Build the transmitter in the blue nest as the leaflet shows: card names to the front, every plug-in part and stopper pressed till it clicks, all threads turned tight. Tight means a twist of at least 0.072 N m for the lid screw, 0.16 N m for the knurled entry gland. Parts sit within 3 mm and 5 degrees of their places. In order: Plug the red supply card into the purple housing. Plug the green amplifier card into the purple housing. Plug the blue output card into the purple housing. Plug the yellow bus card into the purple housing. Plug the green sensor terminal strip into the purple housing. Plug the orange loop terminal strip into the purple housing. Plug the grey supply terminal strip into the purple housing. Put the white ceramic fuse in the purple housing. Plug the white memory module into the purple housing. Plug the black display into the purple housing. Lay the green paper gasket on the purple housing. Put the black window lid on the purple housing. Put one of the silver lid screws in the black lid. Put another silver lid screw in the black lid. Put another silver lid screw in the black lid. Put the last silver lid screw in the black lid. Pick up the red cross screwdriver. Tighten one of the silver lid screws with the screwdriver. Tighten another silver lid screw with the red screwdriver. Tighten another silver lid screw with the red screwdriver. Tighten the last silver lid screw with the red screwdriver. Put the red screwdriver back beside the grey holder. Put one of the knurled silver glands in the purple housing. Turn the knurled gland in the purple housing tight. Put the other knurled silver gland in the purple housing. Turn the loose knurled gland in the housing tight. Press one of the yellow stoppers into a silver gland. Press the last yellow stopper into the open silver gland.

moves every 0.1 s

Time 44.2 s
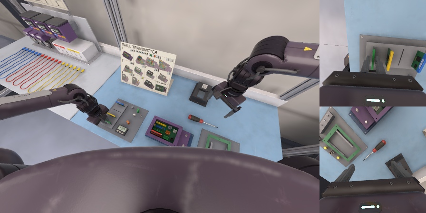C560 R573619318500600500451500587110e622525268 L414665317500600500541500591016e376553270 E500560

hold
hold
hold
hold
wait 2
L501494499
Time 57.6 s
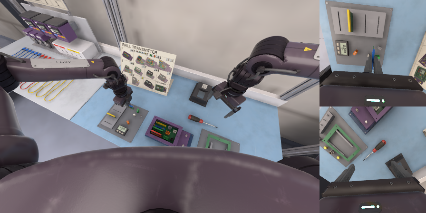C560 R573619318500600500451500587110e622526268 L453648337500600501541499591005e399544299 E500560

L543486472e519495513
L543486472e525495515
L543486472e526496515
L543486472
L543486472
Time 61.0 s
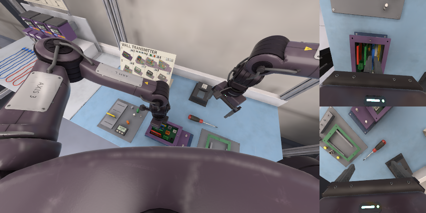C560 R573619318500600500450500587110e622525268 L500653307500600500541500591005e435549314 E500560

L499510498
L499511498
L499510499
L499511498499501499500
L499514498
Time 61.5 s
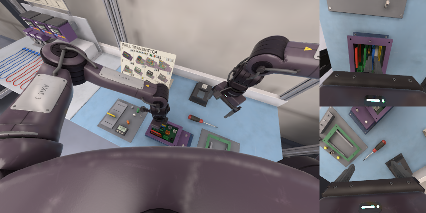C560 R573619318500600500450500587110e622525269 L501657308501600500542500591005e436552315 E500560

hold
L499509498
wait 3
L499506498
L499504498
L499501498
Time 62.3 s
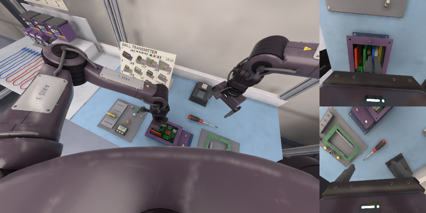C560 R573619318500600500451500587110e622525269 L500658308500600500542500591005e436553314 E500560

L500499498
L500498498
hold
hold
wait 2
L500498498500500500510
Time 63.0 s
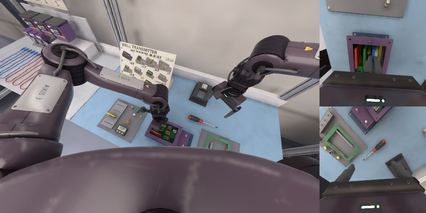C560 R573619318500600500450500587110e622525268 L500657307500600500542500591005e436553314 E500560

L500498498500500500508
hold
hold
hold
hold
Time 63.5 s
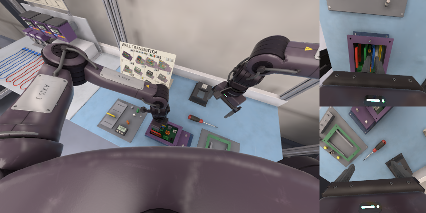C560 R573619318500600500451500587110e622525268 L501657307500600500542500591013e436553314 E500560

L498500500
hold
hold
hold
L499489499
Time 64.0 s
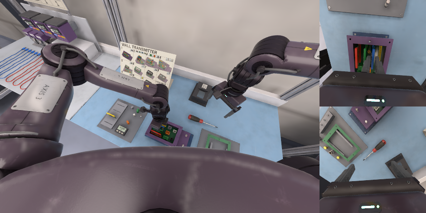C560 R573619318500600500451500587110e622525268 L500657307500600500542500591013e436553314 E500560

L497478499500500500503
L487473502
L475474505
L461484508e464482491
L453495511
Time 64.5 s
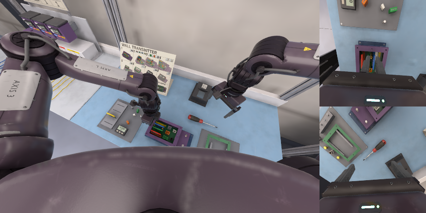C560 R573620318500600500450500587110e621526268 L488646310500600500542500591016e424545312 E500560

L449502512
L449505512
L450504512
L450504511
L450505511e466496475
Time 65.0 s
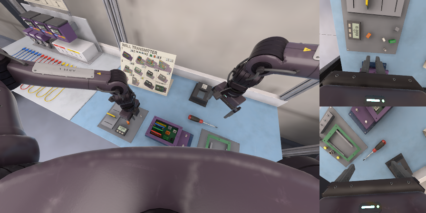C560 R573620318500600500451500587110e622526268 L461649317501600499542500591016e400543300 E500560

L449505513e471499475
L450504513e471508473
L449505512e473510472
L449506511501499501500e479507475
L451506511e481509476
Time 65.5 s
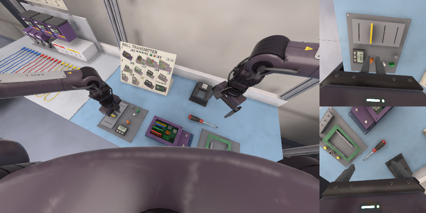C560 R573619318500600500450500587110e622525268 L433651325500600500542500591016e385545284 E500560

L457508510e486510481
L465511508
L477511506
L487510503
L495507500
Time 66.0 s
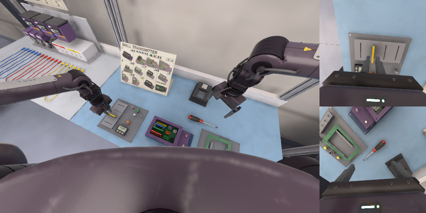C560 R573619318500600500451500587110e622525268 L419657328500600500541500591016e380549278 E500560

hold
hold
hold
hold
L501499500
hold
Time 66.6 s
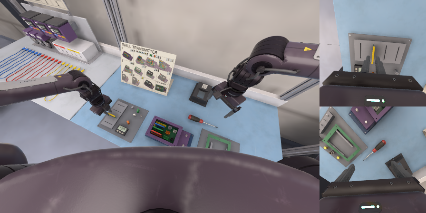C560 R573619318500600500451500587110e622525268 L419657329500600500541500591016e380549278 E500560

L501499499
hold
hold
hold
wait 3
L500509499
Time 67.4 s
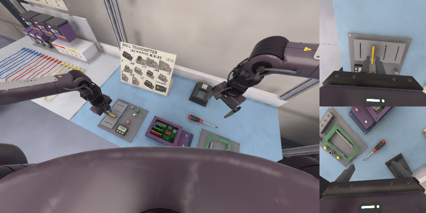C560 R573619318500600500450500587110e622525268 L419657329500600500541500591016e380549278 E500560

L500518499
L500519499
L500514500
L500507499
hold
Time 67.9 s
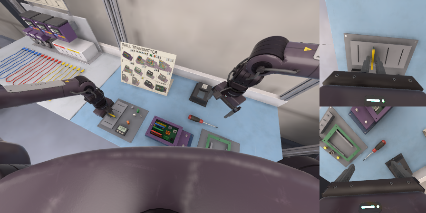C560 R573619318500600500450500587110e622525268 L419665329500600500541500591016e382552281 E500560

hold
L500499499500500499484
hold
L500500499500500500500
hold
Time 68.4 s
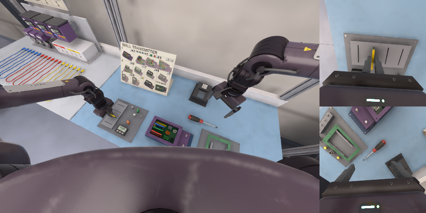C560 R573619318500600500451500587110e622525268 L419665329500600500541500591006e382552281 E500560

L500499499
hold
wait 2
L500494499
L500488499
L502484498
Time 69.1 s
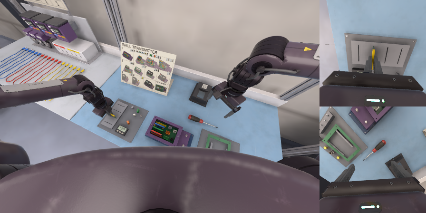C560 R573619318500600500450500587110e622525268 L419663329500600500542500591005e381552280 E500560

L506482497
Re499500502 L517480496e503492505
L528480494e507491511
L539481492
L547483491
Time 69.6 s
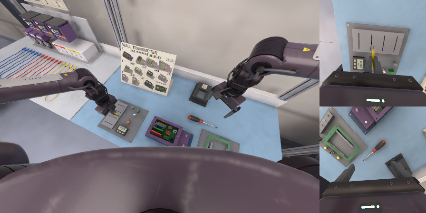C560 R573620318500600500451500587110e622526269 L431653327500600500541500591005e383548282 E500560

L551485489
L551485489e523495527
L551486489e528494529
L550486489
L551485489
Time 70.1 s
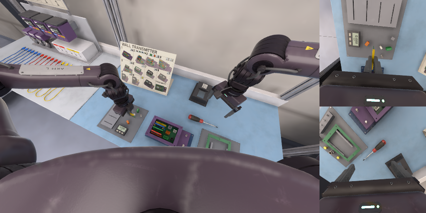C560 R573619318500600500450500587110e622525268 L459644321500600500541500591005e396545297 E500560

L551486489
L551486490e542494526
L550487490e545485523
L551487490e549478519
L550490488e552482515
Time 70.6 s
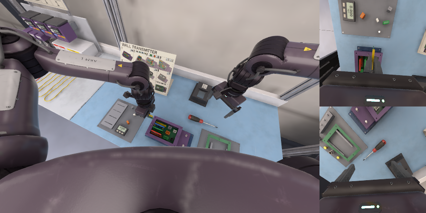C560 R573619318500600500451500587110e622525268 L487637316500600500541500591005e420539309 E500560

L546500489e548496512
L539513491
L522526495
L506533499
L498530500e503523502
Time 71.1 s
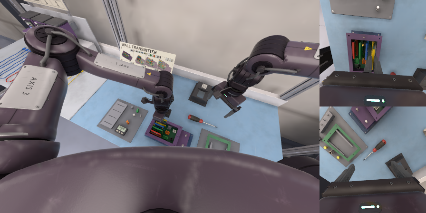C560 R573619318500600500451500587110e621525268 L503645313500600500541500591005e437544314 E500560

L497520499e501517501
L498509498
hold
hold
hold
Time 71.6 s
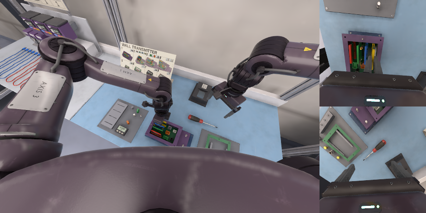C560 R573619318500600500450500587110e622526268 L503653313500600500542500591005e438549314 E500560

hold
hold
L498500499
L497500499
hold
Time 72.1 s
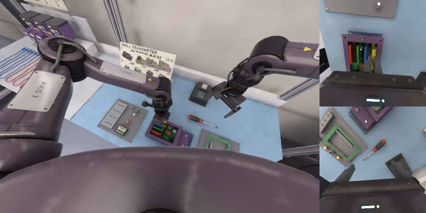C560 R573619318500600500450500587110e622525268 L503653313500600500541500591005e437549314 E500560

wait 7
L500499499
hold
hold
L499500498
hold
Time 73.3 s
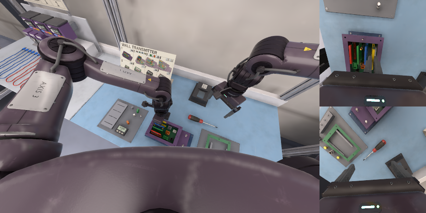C560 R573619318500600500450500587110e622525268 L503653312500600500541500591005e437549314 E500560

hold
L499499499
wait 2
L499504500
L498509500501501500500
L498511499
L499511499
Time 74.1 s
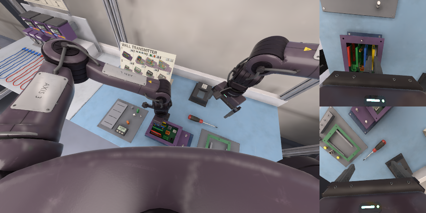C560 R573619318500600500451500587110e622525268 L503656313500600501542499591005e438551314 E500560

L499511500
L499513500
L499512499
L499508499
hold
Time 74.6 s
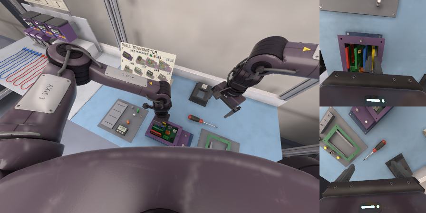C560 R573620318500600500451500587110e622526269 L503658313500600501542499591005e439553315 E500560

hold
hold
L499505499
L499503499
L499500499
L499498499
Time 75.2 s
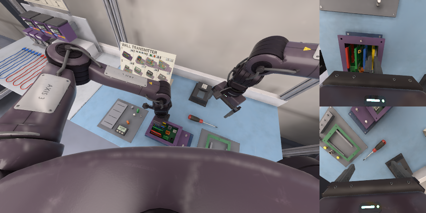C560 R573619318500600500450500587110e622525268 L503658313500600500542500591005e438552314 E500560

hold
hold
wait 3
L499498499500500500510
L499498499500500500508
hold
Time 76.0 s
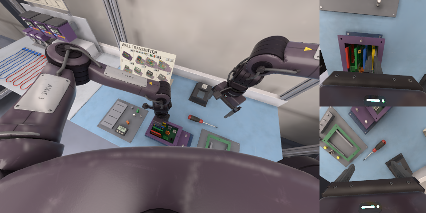C560 R573619318500600500451500587110e622525268 L503658313500600500542500591005e438552314 E500560

hold
hold
hold
hold
hold
L499489499
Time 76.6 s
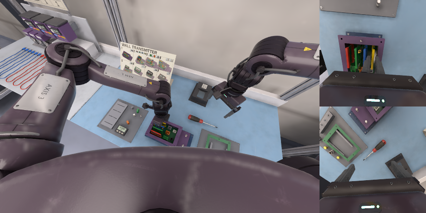C560 R573619318500600500450500587110e622525268 L503657313500600500542500591013e438552314 E500560

L499478499500500500511
L497474500500503500500
L494477502500509500500
L484485508500516500500e487483497
L472495517500522500500e480483496
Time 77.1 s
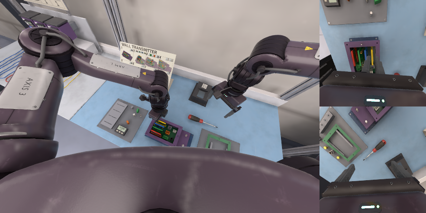C560 R573619318500600500450500587110e621525268 L498646316500600501558499582013e433543314 E500560

L464504522500528500500e474488494
L460510525500532500500
L458514525500533500500
L459513526500533500500
L460515525500533500500
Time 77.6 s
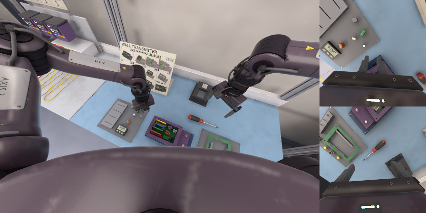C560 R573618318500600500450500587110e622525268 L479651329500600500592500540024e421539310 E500560

L461516524501533500500e484506495
L466517521501530500500e482516495
L472518516500525500500e486523496
L481516510500518500500e493519498
L490513505501512500500e497512500
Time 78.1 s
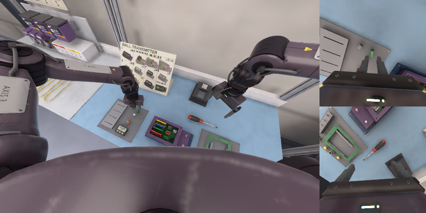C560 R573619318500600500450500587110e622526268 L463661339500600500600500491024e412547307 E500560

L497507501501506500500
hold
L500499499
hold
hold
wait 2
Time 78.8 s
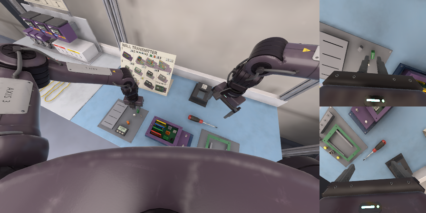C560 R573620318500600500451500587110e622526268 L462664340500600500599500486024e412549307 E500560

hold
L499508499500501500500
L499516499500502500500
L499517499
L499513500
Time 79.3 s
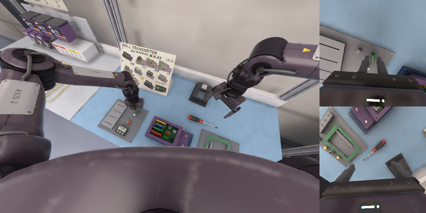C560 R573620318500600500450500587110e622526268 L462670340500600500599500484024e414552308 E500560

L499508499
hold
hold
L499499498500500500476
hold
L500499499
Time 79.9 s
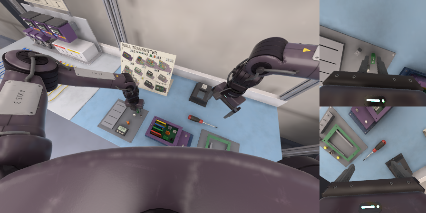C560 R573620318500600500451500587110e622526268 L462672340500600500599500484024e414553308 E500560

hold
hold
hold
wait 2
L499492499
L499483499
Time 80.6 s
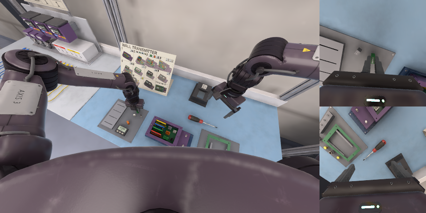C560 R573620318500600500450500587110e622526268 L462671340500600500599500484011e414553308 E500560

L499474499
L499468498500499500500
L502466496500495500500
L507469491500489500500
L517474481500483500500
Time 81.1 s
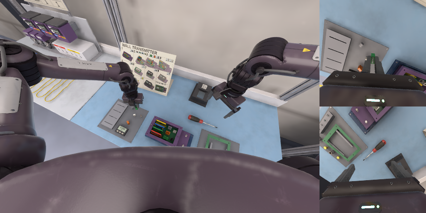C560 R573620318500600500450500587110e622526268 L463654338500600501600500493011e409545306 E500560

L527478471500478500500e508494503
L532482466500476500500
L534486463499475500500
L534488463499475500500
L534489463500475500500
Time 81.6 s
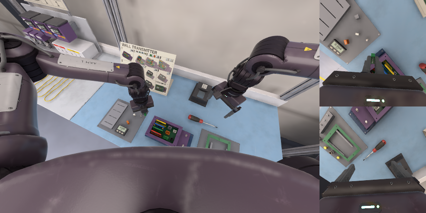C560 R573619318500600500450500587110e622526268 L480644321500600500593500537011e415543308 E500560

L534488463500475500500
L534488463500475500500e533496510
L534489462499474500500e538490509
L534489463499474499500e541488506
L533493464500476499500e540491505
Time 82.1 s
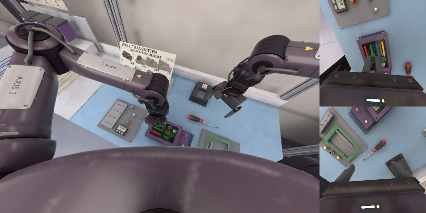C560 R573619318500600500451500587110e622525268 L498638303500600500569500572011e433540313 E500560

L530500466500477500500e540502504
L520512476500482500500
L510524488500488499500
L503532496500494499500
L499534498
